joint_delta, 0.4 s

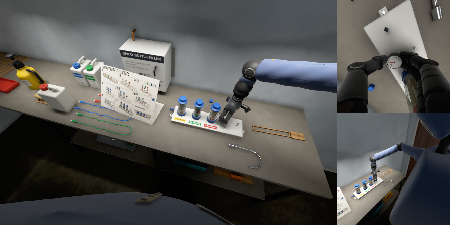R joints 87 35 -110 99 -69 -6 3, 745 -187 68, 0 0 -100, -86 51 0, 29, tips 0 -27 177, 15 24 178, -15 26 178. Torso joints 799. Base. Camera 130 15 826, 58 17 -80, 28 -96 -1

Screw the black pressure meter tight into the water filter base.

R499501501500500500504510t500495500i500506500m500506500 B500500500
